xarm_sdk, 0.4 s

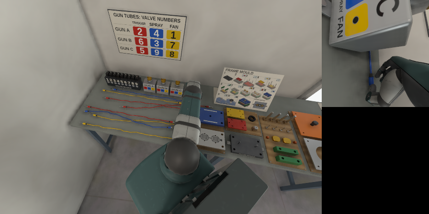R 517 -609 13, -15 -53 -84, 96 -28 0, 12, tips 17 28 106, 18 66 107, 6 43 74. Base. Head -37 55. Camera -2 130 953, 46 -34 -82, -60 -80 0
arm.set_servo_cartesian([516.8, -609.2, 13.5, 180.0, 33.2, 73.9])
arm.set_gripper_position(102)
arm.move_thumb(17.3, 28.1, 106.2)
arm.move_index(17.6, 66.0, 107.5)
arm.move_middle(6.5, 43.4, 74.4)
base.move(0.0, 0.0, 0.0)
head.move(-36.5, 55.0)

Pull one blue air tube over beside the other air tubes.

arm.set_servo_cartesian([517.0, -609.4, 7.9, 179.8, 33.1, 74.0])
arm.set_gripper_position(105)
arm.move_thumb(17.5, 27.5, 106.9)
arm.move_index(17.8, 66.3, 107.8)
arm.move_middle(6.4, 43.1, 74.9)
base.move(-0.1, 0.0, 0.0)
